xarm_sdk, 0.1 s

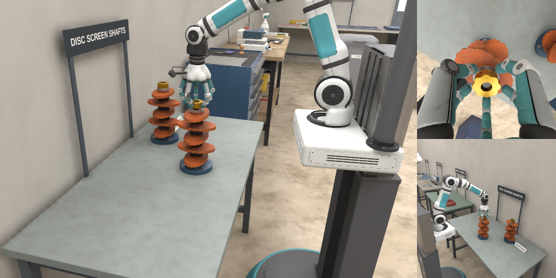R 539 -106 289, 0 0 -100, -39 -92 0, 63, tips 0 -39 147, 38 -13 146, 23 32 147, -24 32 147, -37 -12 146. Base. Camera 332 1154 703, 11 -91 -41, -99 -13 2
arm.set_servo_cartesian([539.4, -106.5, 289.0, 179.9, -0.2, -22.9])
arm.set_gripper_position(340)
arm.move_thumb(0.0, -39.0, 146.6)
arm.move_index(37.8, -12.5, 146.1)
arm.move_middle(23.4, 32.2, 146.8)
arm.move_ring(-23.5, 32.4, 146.8)
arm.move_little(-37.1, -12.4, 146.2)
base.move(0.0, 0.0, 0.0)

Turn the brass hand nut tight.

arm.set_servo_cartesian([539.1, -106.5, 289.1, 179.9, -0.1, 3.5])
arm.set_gripper_position(341)
arm.move_thumb(0.0, -39.0, 146.2)
arm.move_index(38.4, -12.5, 145.9)
arm.move_middle(22.7, 32.6, 146.0)
arm.move_ring(-24.2, 32.6, 146.1)
arm.move_little(-37.7, -12.8, 146.1)
base.move(0.0, -0.1, 0.0)
